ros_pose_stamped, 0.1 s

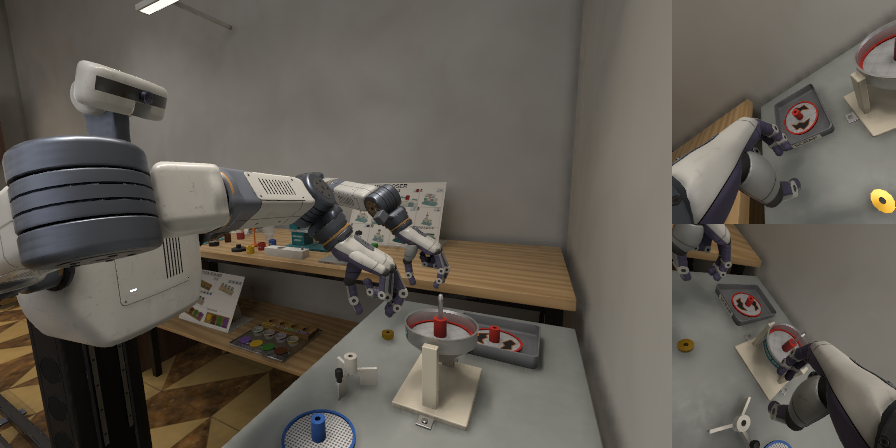R 541 85 154, 1 0 -100, 97 26 1, 38, tips 15 21 124, 24 73 125, 7 73 125, -10 40 65, -21 39 59. L 601 345 122, 0 0 -100, -100 0 0, 41, tips 15 -19 124, 24 -75 125, 7 -75 125, -10 -40 66, -21 -39 59. Base. Camera 685 -458 393, -36 92 -15, 93 35 -4
right_pose: {position: {x: 0.5407, y: 0.0846, z: 0.1542}, orientation: {x: 0.607, y: 0.794, z: 0.002, w: 0.002}}
right_gripper: {position: 0.0377}
right_thumb: {thumb_x: 0.0150, thumb_y: 0.0207, thumb_z: 0.1240}
right_index: {index_x: 0.0237, index_y: 0.0734, index_z: 0.1252}
right_middle: {middle_x: 0.0066, middle_y: 0.0735, middle_z: 0.1253}
right_ring: {ring_x: -0.0099, ring_y: 0.0398, ring_z: 0.0655}
right_little: {little_x: -0.0214, little_y: 0.0389, little_z: 0.0593}
left_pose: {position: {x: 0.6014, y: 0.3452, z: 0.1222}, orientation: {x: -0.708, y: 0.706, z: -0.003, w: 0.000}}
left_gripper: {position: 0.0409}
left_thumb: {thumb_x: 0.0151, thumb_y: -0.0190, thumb_z: 0.1242}
left_index: {index_x: 0.0240, index_y: -0.0751, index_z: 0.1254}
left_middle: {middle_x: 0.0067, middle_y: -0.0746, middle_z: 0.1255}
left_ring: {ring_x: -0.0098, ring_y: -0.0398, ring_z: 0.0657}
left_little: {little_x: -0.0211, little_y: -0.0387, little_z: 0.0593}
base: {forward: 0.0000, left: 0.0000, turn_left: 0.000}

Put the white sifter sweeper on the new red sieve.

right_pose: {position: {x: 0.5089, y: 0.0772, z: 0.1182}, orientation: {x: 0.607, y: 0.795, z: -0.001, w: 0.000}}
right_gripper: {position: 0.0373}
right_thumb: {thumb_x: 0.0150, thumb_y: 0.0208, thumb_z: 0.1240}
right_index: {index_x: 0.0237, index_y: 0.0727, index_z: 0.1252}
right_middle: {middle_x: 0.0067, middle_y: 0.0734, middle_z: 0.1253}
right_ring: {ring_x: -0.0099, ring_y: 0.0399, ring_z: 0.0650}
right_little: {little_x: -0.0211, little_y: 0.0391, little_z: 0.0585}
left_pose: {position: {x: 0.6015, y: 0.3453, z: 0.1221}, orientation: {x: -0.708, y: 0.706, z: -0.002, w: 0.001}}
left_gripper: {position: 0.0412}
left_thumb: {thumb_x: 0.0152, thumb_y: -0.0187, thumb_z: 0.1242}
left_middle: {middle_x: 0.0066, middle_y: -0.0747, middle_z: 0.1255}
left_ring: {ring_x: -0.0098, ring_y: -0.0399, ring_z: 0.0659}
left_little: {little_x: -0.0208, little_y: -0.0387, little_z: 0.0593}
